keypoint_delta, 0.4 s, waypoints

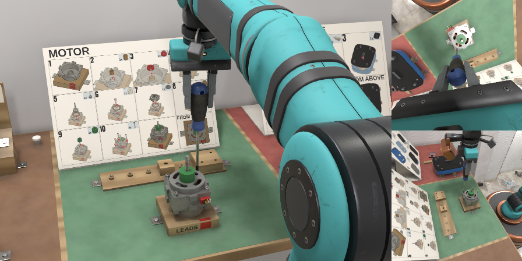R 14 399 834, 0 100 1, -99 0 -12, 33. Camera 655, 1 49 87, 100 -2 0

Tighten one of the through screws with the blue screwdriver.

R498501501460501475540500521
